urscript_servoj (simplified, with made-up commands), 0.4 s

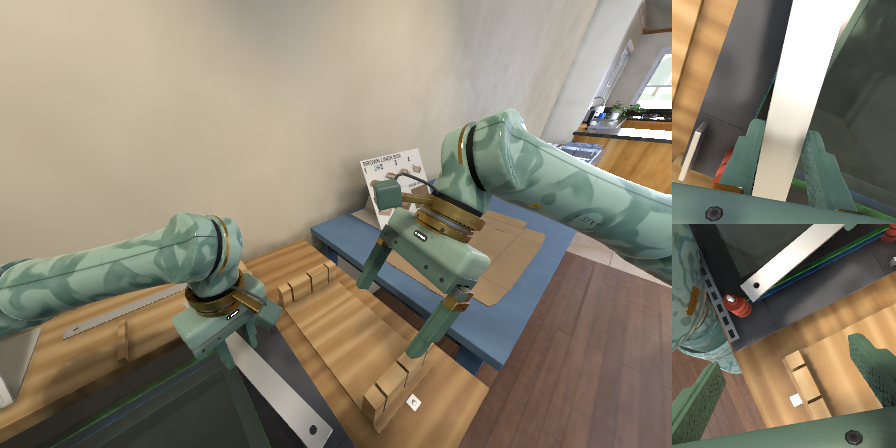R joints 104 38 -68 115 151 -105 0, 393 -67 294, -20 43 -88, 91 42 0, 100. L joints 92 43 -74 125 135 -127 -1, 413 160 170, 0 0 -100, -80 61 0, 31. Torso joints 246. Base. Head 0 30. Camera 197 0 535, 87 0 -50, 0 -100 0
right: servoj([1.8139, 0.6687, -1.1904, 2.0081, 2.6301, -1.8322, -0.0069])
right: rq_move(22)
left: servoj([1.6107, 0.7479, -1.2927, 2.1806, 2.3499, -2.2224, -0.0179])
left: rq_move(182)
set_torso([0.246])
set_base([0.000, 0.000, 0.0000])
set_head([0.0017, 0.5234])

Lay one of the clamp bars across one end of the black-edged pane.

right: servoj([1.8156, 0.6683, -1.1901, 2.0085, 2.6305, -1.8319, -0.0055])
left: servoj([1.5782, 0.6069, -1.2901, 2.2120, 2.3513, -2.2686, -0.0413])
left: rq_move(253)
set_base([0.000, 0.000, -0.0004])
